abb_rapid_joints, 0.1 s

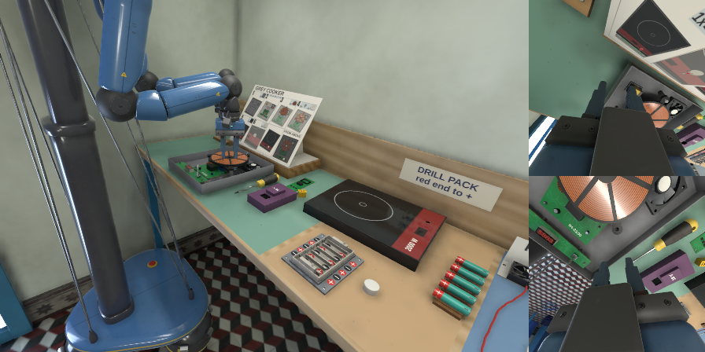R joints 8 -22 126 0 -103 -67, 292 -244 972, 0 0 -100, 86 -50 0, 31. L joints -26 11 93 0 -103 46, 459 30 973, 0 -1 -100, 34 -94 1, 38. Torso joints 845. Base. Camera -184 -947 1295, 61 66 -43, 75 -65 7
T_ROB_R: MoveAbsJ [7.5,-22.3,125.5,-0.3,-103.2,-67.5], vmax, fine, tool0;
T_ROB_R: g_MoveTo 31.3;
T_ROB_L: MoveAbsJ [-26.0,10.7,92.5,0.3,-103.0,45.7], vmax, fine, tool0;
T_ROB_L: g_MoveTo 38.2;
Set_torso [845.0];
Set_base [0.0,0.0,0.0];

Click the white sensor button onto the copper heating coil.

T_ROB_R: MoveAbsJ [7.5,-22.3,125.5,-0.3,-103.2,-67.4], vmax, fine, tool0;
T_ROB_L: MoveAbsJ [-19.0,7.0,97.1,-0.3,-104.2,45.5], vmax, fine, tool0;
Set_base [-0.1,-0.1,0.0];
